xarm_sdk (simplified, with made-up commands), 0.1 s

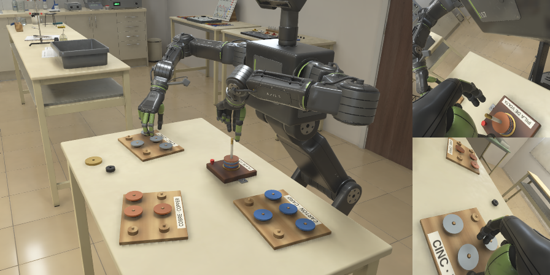R 439 -205 58, 3 1 -100, 77 64 3, 55, tips 15 12 124, 24 82 125, 6 82 125, -10 41 66, -21 39 59. L 302 128 143, -1 -3 -100, 31 95 -3, 56, tips 15 -11 125, 24 -82 126, 7 -82 125, -10 -39 64, -22 -40 57. Base. Camera 907 1089 605, -43 -81 -39, -89 46 0
right.set_servo_cartesian([439.4, -204.8, 57.6, 178.4, 0.4, 129.6])
right.set_gripper_position(488)
right.move_thumb(14.9, 11.6, 124.2)
right.move_index(23.6, 81.6, 125.3)
right.move_middle(6.4, 81.7, 125.3)
right.move_ring(-9.7, 40.7, 66.2)
right.move_little(-21.0, 39.0, 59.2)
left.set_servo_cartesian([302.1, 128.0, 142.7, -178.3, 0.2, 161.7])
left.set_gripper_position(492)
left.move_thumb(14.8, -11.4, 124.5)
left.move_index(23.8, -81.8, 125.6)
left.move_middle(6.7, -82.1, 125.4)
left.move_ring(-9.9, -39.5, 64.3)
left.move_little(-22.1, -40.5, 57.5)
base.move(0.0, 0.0, 0.0)

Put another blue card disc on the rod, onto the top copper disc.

right.set_servo_cartesian([439.3, -204.5, 57.6, 178.4, 0.5, 129.6])
right.set_gripper_position(487)
right.move_thumb(15.0, 11.5, 124.2)
right.move_index(23.6, 81.2, 125.3)
right.move_middle(6.3, 81.4, 125.3)
right.move_ring(-9.7, 40.7, 66.3)
right.move_little(-21.5, 39.6, 58.9)
left.set_servo_cartesian([299.2, 171.4, 148.5, -178.4, -0.1, 167.3])
left.set_gripper_position(493)
left.move_thumb(14.8, -10.8, 124.5)
left.move_index(23.8, -81.5, 125.6)
left.move_middle(6.7, -82.2, 125.4)
left.move_ring(-9.9, -40.4, 66.1)
left.move_little(-22.0, -40.5, 57.7)
